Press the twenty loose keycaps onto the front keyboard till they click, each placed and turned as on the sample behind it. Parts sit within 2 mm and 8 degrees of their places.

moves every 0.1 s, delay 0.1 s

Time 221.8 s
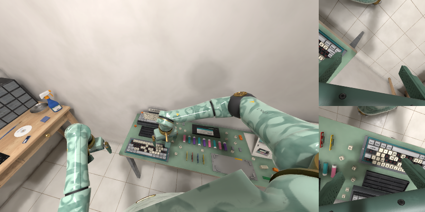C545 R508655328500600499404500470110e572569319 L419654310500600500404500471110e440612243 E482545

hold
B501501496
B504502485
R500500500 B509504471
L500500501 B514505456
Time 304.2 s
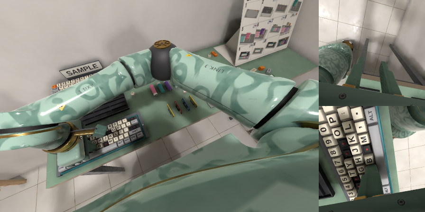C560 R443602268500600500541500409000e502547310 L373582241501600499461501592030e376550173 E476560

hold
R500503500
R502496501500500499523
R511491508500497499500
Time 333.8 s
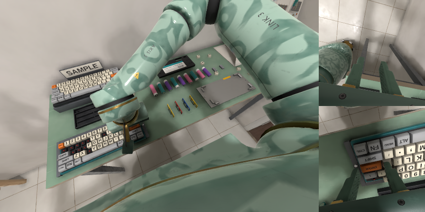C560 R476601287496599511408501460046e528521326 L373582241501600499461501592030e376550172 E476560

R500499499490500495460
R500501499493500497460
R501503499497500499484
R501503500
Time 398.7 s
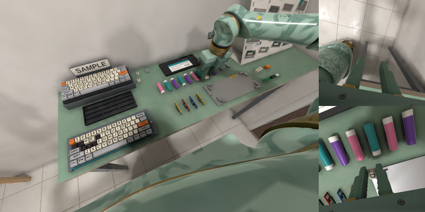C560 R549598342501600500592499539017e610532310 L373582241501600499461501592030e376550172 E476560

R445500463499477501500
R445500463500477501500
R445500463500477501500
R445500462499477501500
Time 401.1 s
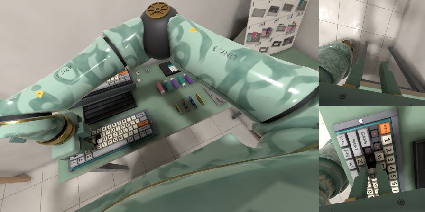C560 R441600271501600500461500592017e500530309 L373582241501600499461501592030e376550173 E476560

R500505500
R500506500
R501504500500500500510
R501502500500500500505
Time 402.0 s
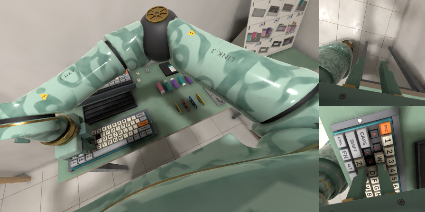C560 R441602272501600500461501592022e501531309 L373583241501600499461501592030e376550173 E476560

R505495502
R502500500
R500503500
R500505500
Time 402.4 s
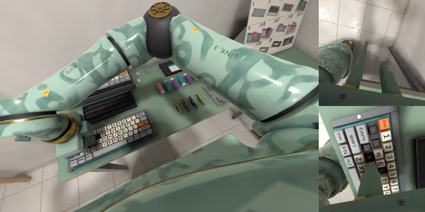C560 R442601272501600500461501592000e502530310 L373582241501600499461501592030e376550172 E476560

R501508499
R501510499
R501511499
hold
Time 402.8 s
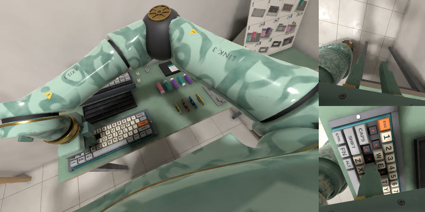C560 R442602272500600500461500592000e501532310 L373582241501600499461501592030e376550173 E476560

hold
R501503499
R501496499500500499523
R501487499
R501480499
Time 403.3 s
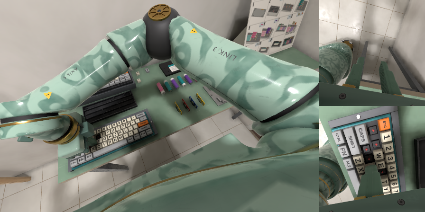C560 R442602272501600500461500592006e501531310 L374583241501600499460501592030e376550172 E476560

R501483500
R500488500
hold
hold
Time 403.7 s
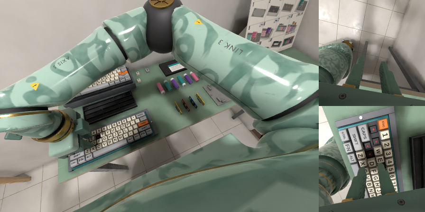C560 R442595272501600500461500592023e502526310 L373582241501600499461501592030e376550172 E476560

hold
B500501500
B500507500
B500518501
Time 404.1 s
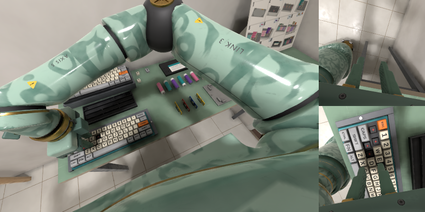C560 R442595272501600500461500592023e501526310 L373582241501600499461501592030e375550172 E476560

B499529502
R498500498500500500500 B499536502
B499538502
B499535501
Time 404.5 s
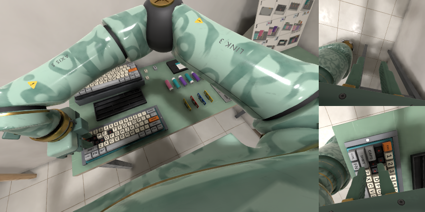C560 R442595272501600500461500592023e502527310 L374583241501600499461501592030e376550173 E476560

B500527501
B500515501
hold
hold
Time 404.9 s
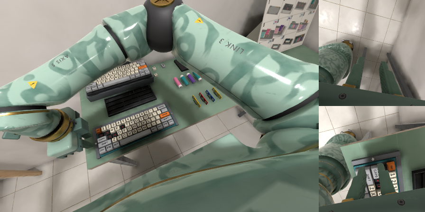C560 R442595272501600500461501592023e502527310 L374583241501600499461501592030e376550173 E476560

R501499500
hold
hold
hold
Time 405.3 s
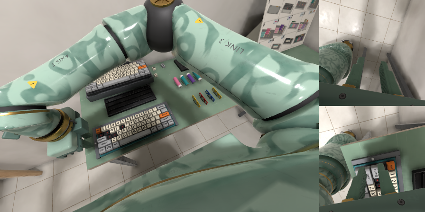C560 R442595272501600500461500592023e502527310 L374583241501600499461501592030e376550173 E476560

hold
hold
R502490503
R506481509500499500500
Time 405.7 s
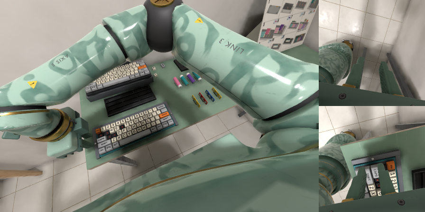C560 R443593272501600500461500592023e502526310 L373583241501600499461501592030e376550172 E476560

R515480523
R523485537500499500500
R530491549500498500500
R534496556
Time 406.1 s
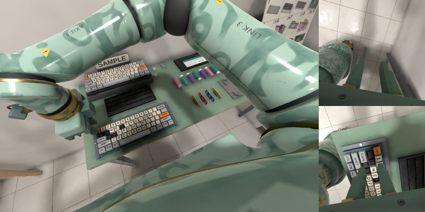C560 R451587286500600500459500591023e514520319 L373583241501600499461501592030e376550172 E476560

R536499558500498500500
R536500559
R536500559500498499500
R535500558
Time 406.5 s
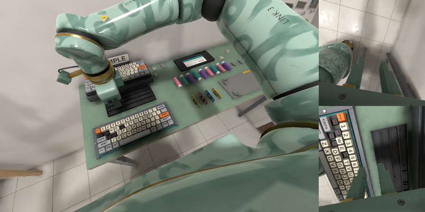C560 R464587307500600499457500590023e530519326 L373582241501600499461501592030e376550172 E476560

R536500559500499499500
R536499559501498499500
R536499559
R536500558501498500500
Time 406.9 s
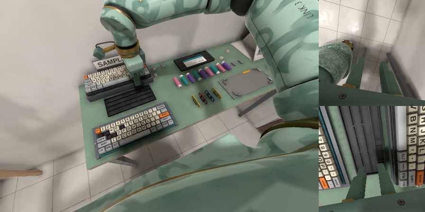C560 R479587331500600499455501589023e548518330 L373582241501600499461501592030e376550172 E476560

R535505558
R533512555500499499500
R526526542500499499500
R517537528
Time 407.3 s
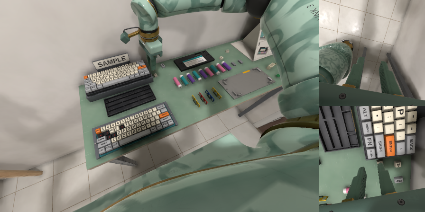C560 R494592356500600499453501588023e560522331 L373582241501600499461501592030e376550172 E476560

R509537514501499500500
R504528505501499500500
R500515500
hold
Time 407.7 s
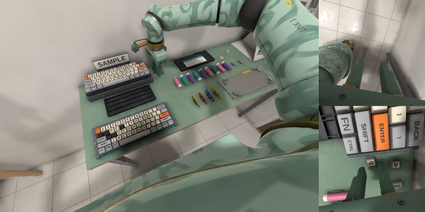C560 R497604360500600499452501588023e560528332 L373582241501600499461501592030e376550172 E476560

hold
hold
hold
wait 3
R500508500500502500500
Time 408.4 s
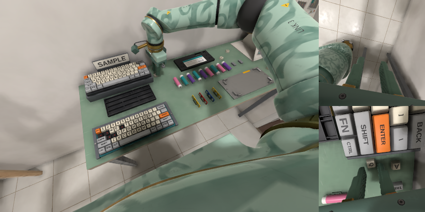C560 R497604360500600499452501588023e560529332 L373582241501600499461501592030e376550172 E476560

R501515500500503500500
R501514500
R500507499500501500500
R500502499
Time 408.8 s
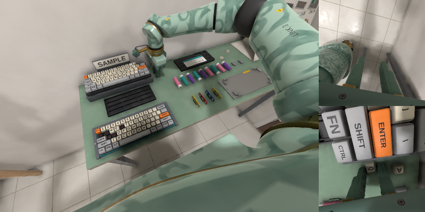C560 R497609360500600499454501589023e559531332 L373582241501600499461501592030e376550172 E476560

hold
hold
R500499500500500500491
hold
hold
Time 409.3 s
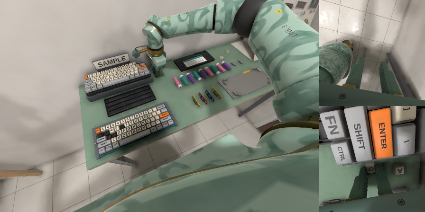C560 R497609360500600499455501589017e559532332 L373582241501600499461501592030e376550172 E476560

hold
R501501499500500500496
hold
hold
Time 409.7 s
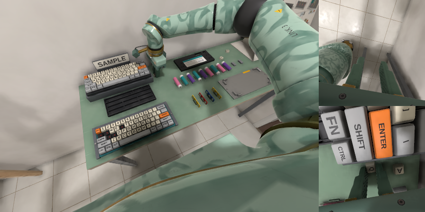C560 R497609360500600499455501589017e559531332 L373583241501600499461501592030e376550173 E476560

R501491497
R502481493
R504474480
R507475465500501500500
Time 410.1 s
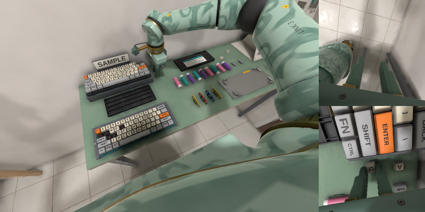C560 R497604358500600499455501589017e561529332 L373582241501600499461501592030e376550172 E476560

R509483451
R510491442499501500500
R507496437499501500500
R503499436499502500500
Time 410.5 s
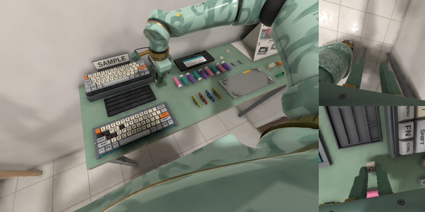C560 R501598334500600500456500590017e570524330 L373582241501600499461501592030e376550172 E476560

R495500435
R487500437499501500500
R476500441499501500500
R467500445
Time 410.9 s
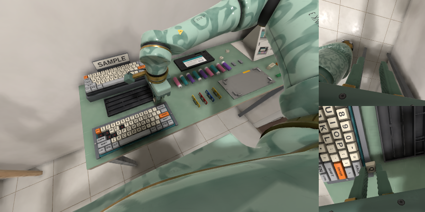C560 R495598308500600500458500591017e561525331 L373582241501600499461501592030e376550173 E476560

R457500452499501500500
R450500459
R445500465499502500500
R443500469500502501500
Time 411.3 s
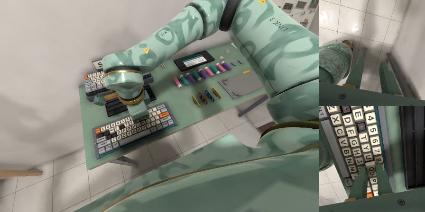C560 R479598293502600500459501591017e542526330 L373582241501600499461501592030e376550173 E476560

R446500475
R452501479
R463503485500501501500
R474504490
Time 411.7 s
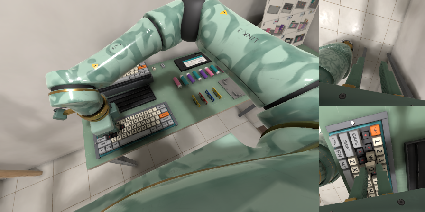C560 R458598284502600500460501592017e519528322 L373582241501600499461501592030e376550173 E476560

R486503495
hold
hold
hold
R500502500
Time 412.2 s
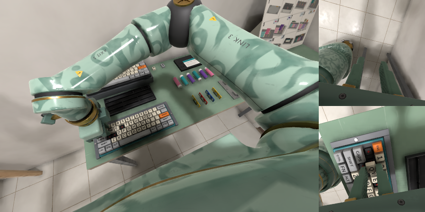C560 R453600282501600500461500592017e513530319 L373582241501600499461501592030e376550172 E476560

R500505500
R500506500
R500504500500501500510
R500502499500501500505
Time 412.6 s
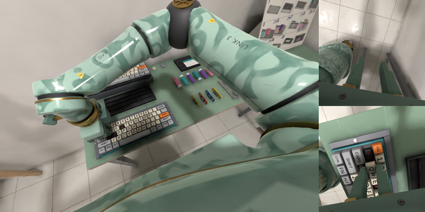C560 R453601282501600500461500592017e512531319 L373582241501600499461501592030e376550172 E476560

R500500499
R498496498
R495493498499500500478
R496495498
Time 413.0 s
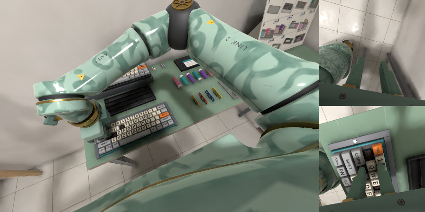C560 R452601282501600500462500592022e512531318 L373582241501600499461501592030e376550172 E476560

R499500500
R500503500
R500505500
R500508499
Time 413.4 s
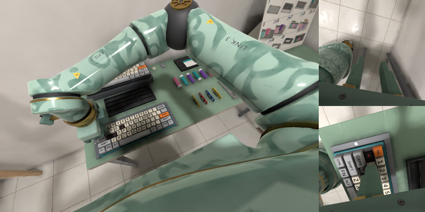C560 R451601282501600499462501592000e511531318 L373582241501600499461501592030e376550172 E476560

R501510499
R501510500
hold
hold
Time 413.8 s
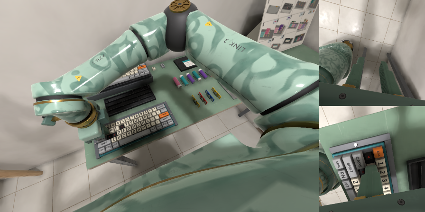C560 R451602282501600499462501592000e511532318 L373583241501600499461501592030e376550173 E476560

R501502500
R501494500500499500523
R502480503501495500500
R505466508501490499500
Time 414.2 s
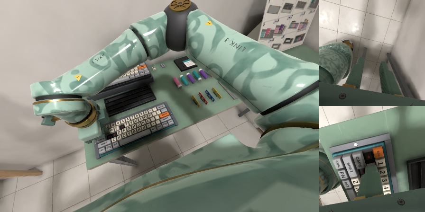C560 R451601281501600499461501592000e511531318 L374583241501600499460501592030e376550172 E476560

R512464525501485498500e518475509
R518470542501480498500
R524483555501476498500
R527493559502474498500
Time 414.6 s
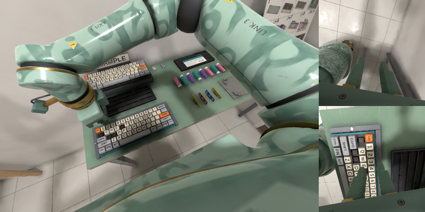C560 R457587294502600501440500580023e523519323 L374582241501600499461501592030e376550172 E476560

R527498560502474498500
R527499560503474498500
R527499560503474498500
R527500560503474498500
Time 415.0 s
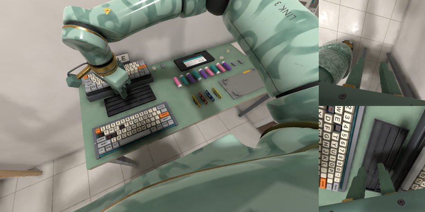C560 R468586319503600505415500552023e538515328 L373582241501600499461501592030e376550172 E476560

R527499560503474498500
R527500560504474499500
R527499560504474500500
R527500560504474500500
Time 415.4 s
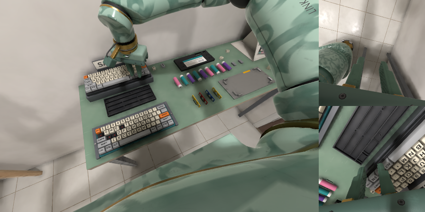C560 R478586340502600509402500522023e547514329 L373582241501600499461501592030e376550172 E476560

R526505559503474499500
R525513556503475500500
R519527543503476500500
R513537528503479501500
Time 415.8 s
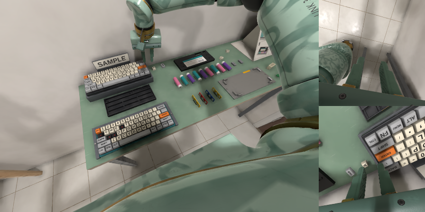C560 R489589365498599513401500485023e555517330 L373582241501600499461501592030e376550172 E476560

R505536513503484501500
R502527504502490500500
R500515500
hold
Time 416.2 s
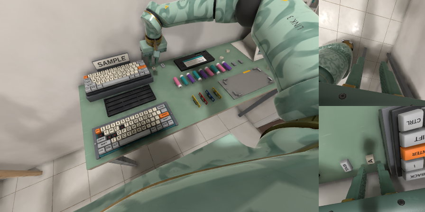C560 R493603373494599515408500461023e556527332 L373582241501600499461501592030e376550172 E476560

hold
hold
R500508499
R500515499
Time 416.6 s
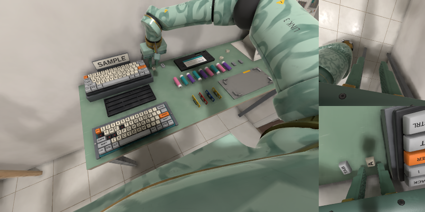C560 R493604373494599515408500461023e556527332 L373582241501600499461501592030e376550172 E476560

R500514499
R500507499
hold
hold
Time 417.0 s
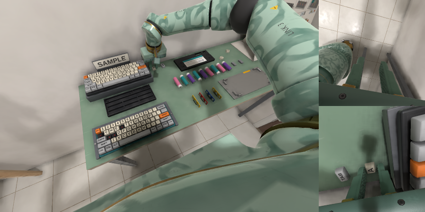C560 R492609372494599515408500461023e556530332 L373582241501600499461501592030e376550172 E476560

R500499500500500501491
hold
hold
hold
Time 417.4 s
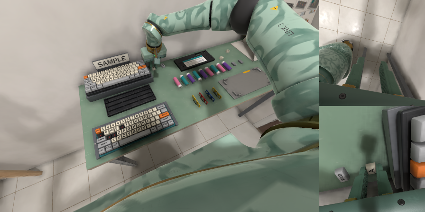C560 R492609372493599515408499461017e556530332 L373582241501600499461501592030e376550172 E476560

R501492499500500500495
R502483498500502500500
R503473492500514500500
R504468485500529499500
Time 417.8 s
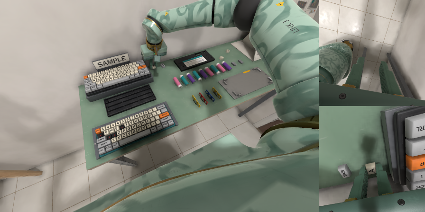C560 R493603371494599515405499469017e558526331 L373582241501600499461501592030e376550172 E476560

R507470473500542499500
R509476462500551500500
R511486454500555500500
R511494451499556500500
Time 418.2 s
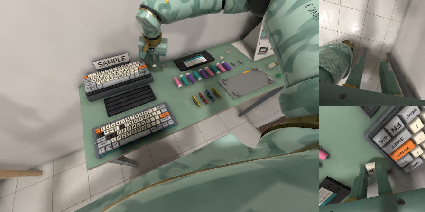C560 R496593357506598516407500536017e560518330 L373582241501600499461501592030e376550172 E476560

R509499450499556500500
R507500449499557500500
R505500448499556500500
R502501448499556500500
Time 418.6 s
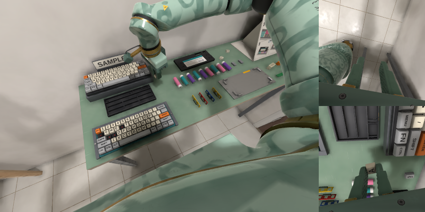C560 R499592336516599507461500592017e560518330 L373582241501600499461501592030e376550172 E476560

R497501449499556500500
R491501449499557500500
R486500450499556500500
R481500452499556500500
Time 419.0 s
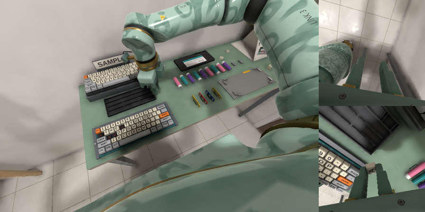C560 R496592316516598494540499592017e557525331 L373582241501600499461501592030e376550172 E476560

R476500455499556500500
R472500458499556501500
R468500461499556501500e477533497
R464500464499556501500e473533495
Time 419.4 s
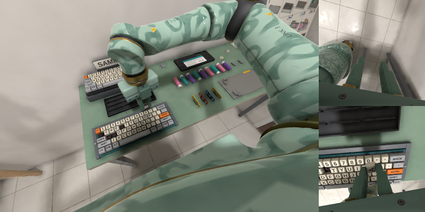C560 R486592300508598485589499545017e551533332 L373582241501600499461501592030e376550172 E476560

R461500466499556500500e469531492
R460500469500555500500
R459501471500556500500
R459503472500556501500
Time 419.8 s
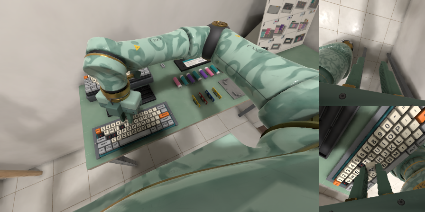C560 R470593287496599483594498467017e538546329 L373582241501600499461501592030e376550172 E476560

R462506475500552501500
R468510479500546501500
R479514486500533501500
R488514493501520501500
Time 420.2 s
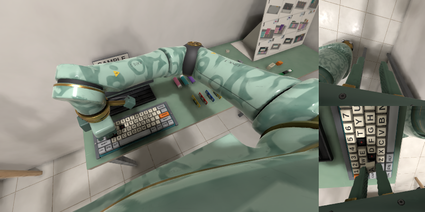C560 R455596278486599490550499414017e524555322 L373583241501600499461501592030e376550173 E476560

R495509498501509500500
R499504499
hold
hold
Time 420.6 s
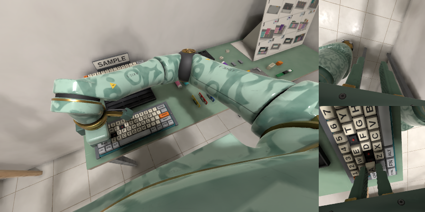C560 R453599277485599493539499408017e521559319 L373582241501600499461501592030e376550173 E476560

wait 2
R500502500
R501504500500501501500
R501505500
R501504500500500500510
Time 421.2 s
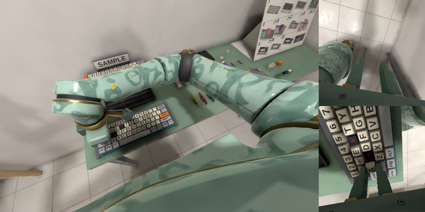C560 R453600277484598493539500408017e522560319 L373583241501600499461501592030e376550173 E476560

R500503500500500499505
R500501499500500500500
hold
R501499500500500499500
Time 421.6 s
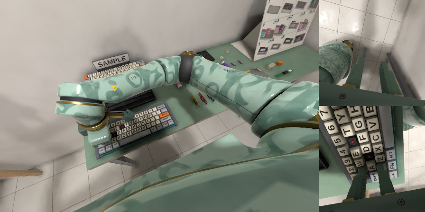C560 R453601277485599493539500408022e521560319 L373583241501600499461501592030e376550172 E476560

R501496500502500495500
R502493500504500492500
R502494500505500490500
R503498501504500490478
